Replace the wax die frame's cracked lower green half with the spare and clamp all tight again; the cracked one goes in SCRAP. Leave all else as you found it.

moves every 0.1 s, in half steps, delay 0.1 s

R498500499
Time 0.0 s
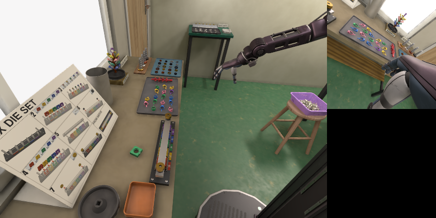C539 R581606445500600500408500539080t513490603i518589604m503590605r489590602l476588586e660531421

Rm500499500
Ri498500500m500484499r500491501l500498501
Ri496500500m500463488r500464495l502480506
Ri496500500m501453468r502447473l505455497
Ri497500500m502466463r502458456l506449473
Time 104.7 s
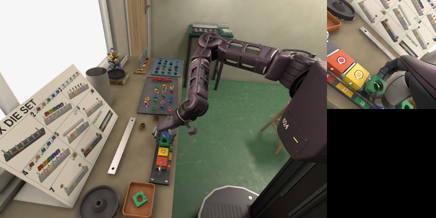C539 R505629361500600500401500511031t513517604i520561605m506561605r491536547l482535542e546557419

R501512498
R501512498
R501512498
R501512498
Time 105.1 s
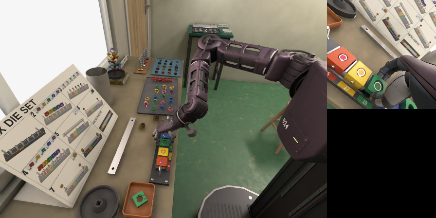C539 R505632361500600500401500511031t513517604i520561605m506561605r491536547l482535542e546559418

R501512498
R501512498
R501512498
R501508498
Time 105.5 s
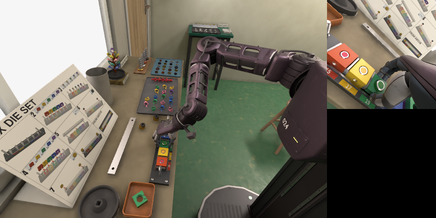C539 R505634361500600500401500511031t513517604i520561605m506561605r491536547l482535542e546560418

hold
hold
R503500499
R503498499
R501496498
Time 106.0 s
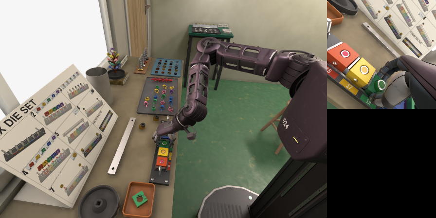C539 R505635361500600500401500510031t513517604i520561605m506561605r491536547l482535542e546561418

hold
hold
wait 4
R501502498
R501504498
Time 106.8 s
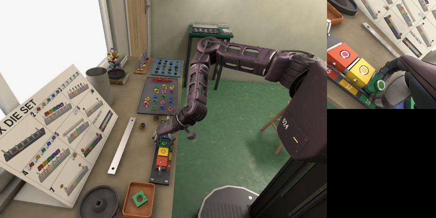C539 R505634361500600500401500511031t513517604i520561605m506561605r491536547l482535542e546561418

hold
hold
R501500498
R503498499
R501496498
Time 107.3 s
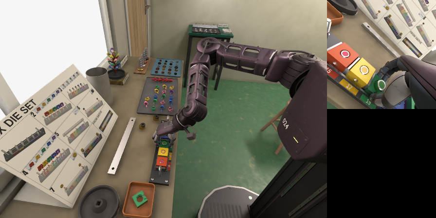C539 R505635361500600500401500511031t513517604i520561605m506561605r491536547l482535542e546561418

hold
hold
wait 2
R501500498500502500500
hold
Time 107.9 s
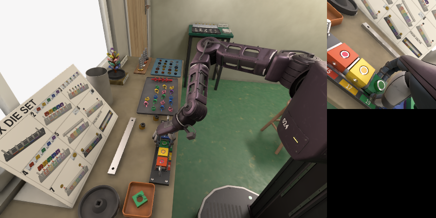C539 R505634361500600500401500511031t513517604i520561605m506561605r491536547l482535542e546561418

R501502498
R501504498
hold
hold
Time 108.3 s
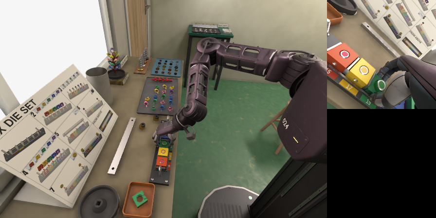C539 R505635361500600500401500511031t512517604i520561605m506561605r491536547l482535542e546561418

R501500498
R501498498
R501496498
hold
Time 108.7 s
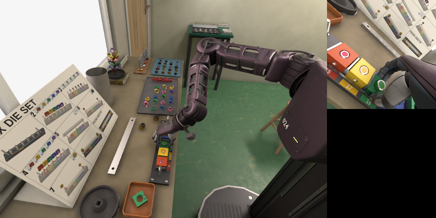C539 R505635361500600500401500511031t512517604i520561605m506561605r491536547l482535542e546561418

hold
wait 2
R504500497
R504500497500502500500
R504502497
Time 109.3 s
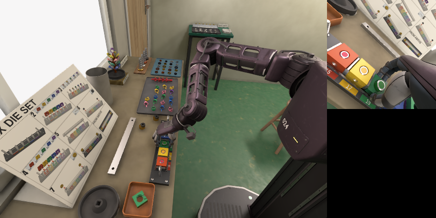C539 R505634361500600500401500512031t512517604i520561605m506561605r491536547l482535542e546561418

R503504499e497496496
Re497496496
hold
hold
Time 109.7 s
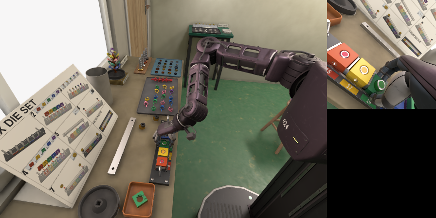C539 R505634361499600499401500512031t512517604i521561605m506561605r491536547l482535542e546560418

hold
R501500498500500500500
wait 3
R501502498t502510499m499495500
R501504498501500498500t501504500i500498500m500498500
Rt500499500i500501500m500501500
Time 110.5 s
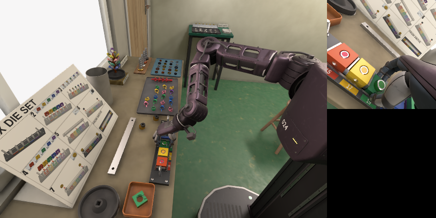C539 R505634361499600499401500512032t513516604i521561605m505561605r491536547l482535542e546561418

Rt500498500i500503500m500503500
Rt500496500i500505500m500505500
Rt500496500m500505501
Rt500497500m500505501
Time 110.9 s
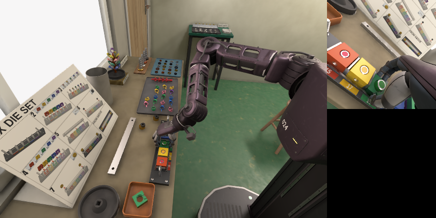C539 R505635361500600500401500512039t512512604i521566606m505563604r491536547l482535542e546561417

Rm500505501
Rm500506501
R501502498
R502490496i500501500m500501500r500500502l500499503
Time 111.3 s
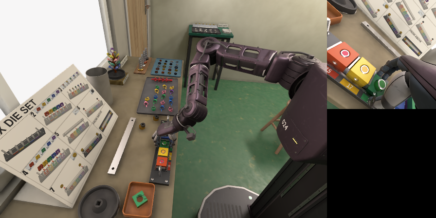C539 R505635361500600500401500512043t512511604i521566606m505568605r491536547l482535542e546561417

R502472496m500499500
R503458506r500500503
R504454522i499501500r500500503l501499503
R507462551r500498505l501499503
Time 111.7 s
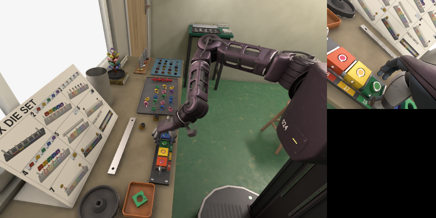C539 R505630362500600500401500512043t512511604i521567606m505568605r491536550l481534545e546558418

R509472582r500499504l501499503e561476564
R511482594r500499503e571482567
R510486584l500500501e567484558
R508492554r500500501l500500501
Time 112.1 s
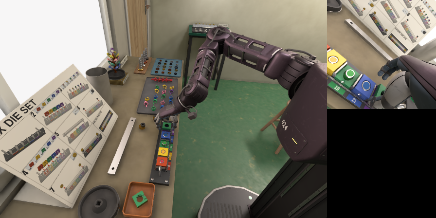C539 R507625378500600499401500512044t512511604i520568605m505568605r491534554l482533549e557554429

R503496524l500500501
hold
R501498498
hold
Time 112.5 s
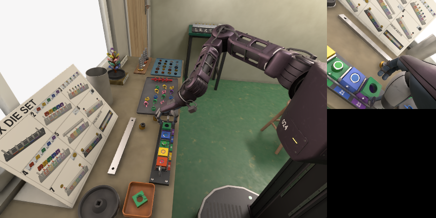C539 R508624383500600499401500512044t512511604i520568605m505568605r491534555l482533550e562553434

R501502498
R501522498
R499538497t500505500i500495500m500495500
R499532497
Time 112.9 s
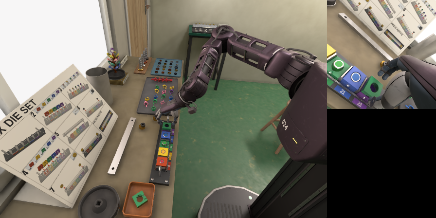C539 R508628383500600500401500512042t512512604i520567606m505566605r491534555l482533550e562555434

R499514497t500505500i500495500m500495500
Rt500504500i500494500m500495500
Rt500504500i500494500m500495500
Rt500501500i500499500m500499500
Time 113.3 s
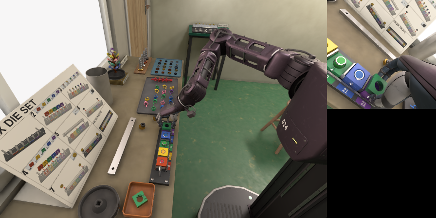C539 R507629383500600500401500512033t512515605i520561606m505561605r491534555l482533550e561556433

Rt501507499i500498499m500499499
Rt501512498i500496499m500497499r500500498l501500498
Rt501513497i499494498m500495498
Ri499494499r500500498
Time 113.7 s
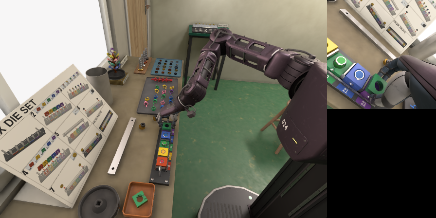C539 R507629383500600500401500512031t513517604i520561605m505561605r491534554l482533548e561556433

R501496498t501512498i499492499m500493499r500500498l501500498
R501492498r500500498
R501484494r500500498l500500498
R499476484
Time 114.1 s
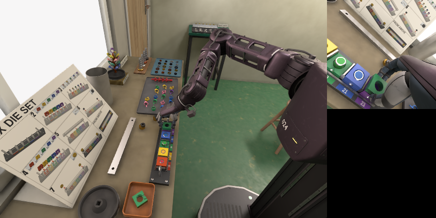C539 R507629383500600500401500512031t513516604i520560606m506560606r492534552l483533547e561556433

R496478464t501514497i499494498r500500498l500500498
R493490440500498500500e458492464
R492504421e442502447
R488510415t501513498m499494498r500501498l500501499e438508438
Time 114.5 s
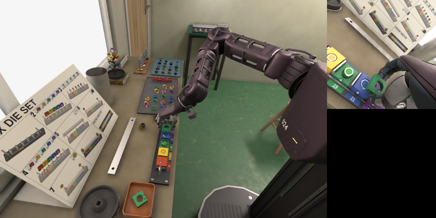C539 R507626375500600499401500512031t513516604i520560605m506560606r492534550l482533545e557554430

R490512425e447508442
R495512445e463510455
R500512470e481510476
Re493506492
